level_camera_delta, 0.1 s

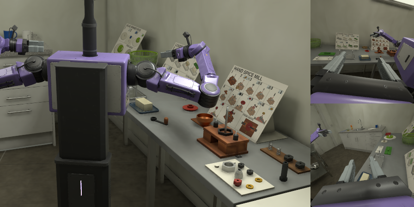R 71 462 2171, -81 23 55, 56 -3 83, 44. L -574 440 2149, 97 7 25, 24 7 -97, 94. Base. Camera 784, 1 32 95, 100 -3 0

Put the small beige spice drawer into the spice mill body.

R544537534490544490500 L500500500 B500500500
